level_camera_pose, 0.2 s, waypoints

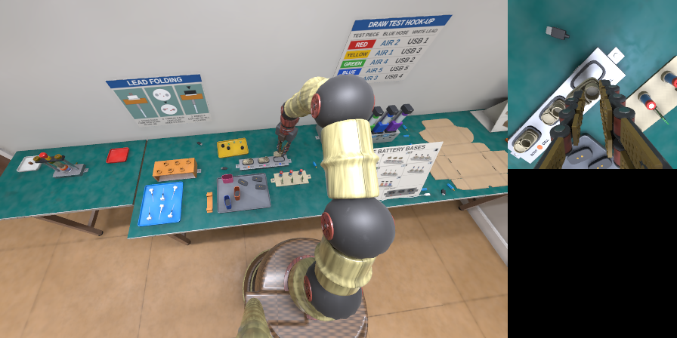R 150 819 597, -1 100 0, 80 0 -59, 18. Base. Camera 930, 0 86 51, 100 0 0
R538705399499600500580500441018 B500500500

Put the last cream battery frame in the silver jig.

R540711400500600500587500450011
